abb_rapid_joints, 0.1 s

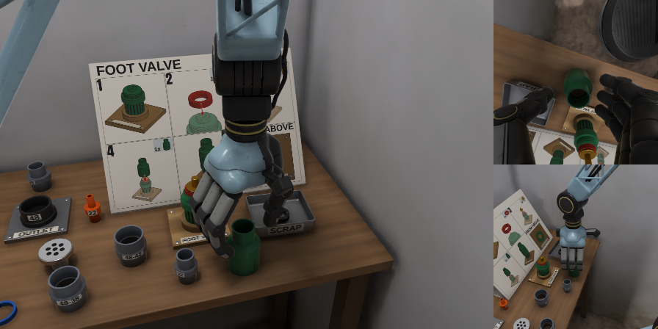R joints 26 32 42 126 -37 36 -117, 564 80 86, -1 0 -100, -94 35 1, 74, tips 0 -50 176, 30 48 178, 0 47 178, -30 48 178. Torso joints 470. Camera 163 -248 548, 65 53 -55, 63 -78 0
MoveAbsJ [26.2,31.5,41.8,125.9,-36.7,35.6,-116.9], vmax, fine, tool0;
g_MoveTo 74.0;
Set_thumb [0.0,-50.0,175.9];
Set_index [30.3,47.8,177.9];
Set_middle [0.0,47.3,178.2];
Set_ring [-30.3,47.5,178.0];
Set_torso [470.4];

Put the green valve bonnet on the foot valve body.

MoveAbsJ [23.6,33.7,38.7,126.3,-39.9,32.9,-114.1], vmax, fine, tool0;
g_MoveTo 73.2;
Set_thumb [0.0,-49.5,175.9];
Set_index [30.3,47.4,177.9];
Set_middle [0.0,47.7,178.2];
Set_ring [-30.3,47.2,178.0];
